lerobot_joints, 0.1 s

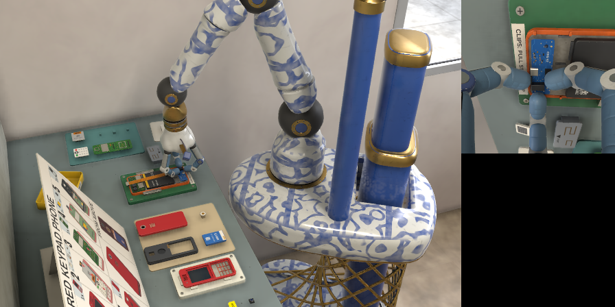R joints -8 14 2 134 -5 34 12, 366 42 20, -3 -4 -100, 100 3 -3, 18, tips 0 -17 133, 14 8 132, -15 9 133. Torso joints 449. Base. Camera -25 1240 1000, 17 -79 -59, -98 -21 0
{"j1.pos": -7.7, "j2.pos": 13.9, "j3.pos": 2.1, "j4.pos": 134.4, "j5.pos": -4.9, "j6.pos": 33.8, "j7.pos": 12.0, "grip.pos": 12, "thumb_x.pos": 0.0, "thumb_y.pos": -16.8, "thumb_z.pos": 132.8, "index_x.pos": 14.1, "index_y.pos": 7.8, "index_z.pos": 132.4, "middle_x.pos": -15.1, "middle_y.pos": 8.5, "middle_z.pos": 133.0, "t1.pos": 448.5, "forward.pos": 0.0, "left.pos": 0.0, "turn_left.pos": 0.0}

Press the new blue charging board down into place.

{"j1.pos": -7.7, "j2.pos": 13.3, "j3.pos": 2.1, "j4.pos": 134.3, "j5.pos": -4.8, "j6.pos": 34.5, "j7.pos": 11.9, "grip.pos": 13, "thumb_x.pos": 0.0, "thumb_y.pos": -17.0, "thumb_z.pos": 132.9, "index_x.pos": 14.4, "index_y.pos": 7.8, "index_z.pos": 132.4, "middle_x.pos": -15.5, "middle_y.pos": 9.1, "middle_z.pos": 132.9, "t1.pos": 448.6, "forward.pos": 0.1, "left.pos": -0.1, "turn_left.pos": 0.0}
